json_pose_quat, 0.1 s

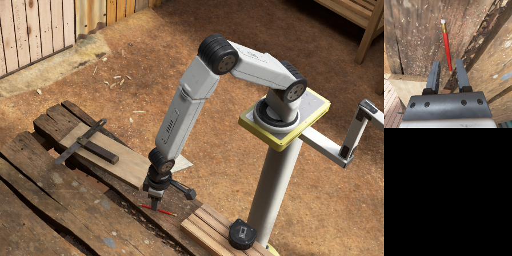R 478 -111 39, 0 0 -100, 90 44 -1, 27. Camera 1347 588 1519, -57 -40 -72, -66 74 11
{"arm": {"position": [0.478, -0.111, 0.039], "rotation": [0.001, -0.527, -0.850, 0.003], "gripper": 0.027}}

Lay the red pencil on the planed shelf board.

{"arm": {"position": [0.479, -0.109, 0.020], "rotation": [0.000, -0.527, -0.850, 0.003]}}
